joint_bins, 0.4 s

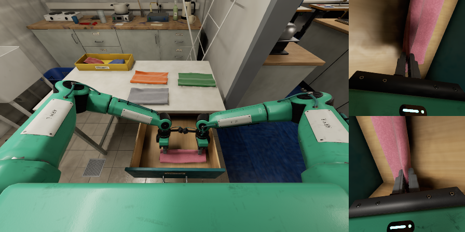R joints 78 35 -117 109 -90 68 -18, 390 -150 715, -37 -1 -93, 93 0 -37, 9. L joints 81 20 -120 103 98 -64 -13, 395 54 715, -38 1 -93, -93 1 38, 6. Torso joints 602. Base. Head 0 52. Camera 131 -1 1387, 62 0 -79, 0 -100 0

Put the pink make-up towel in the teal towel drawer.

127 128 128 127 128 128 127 12 127 128 128 127 128 128 127 11 128 128 128 128 128 128
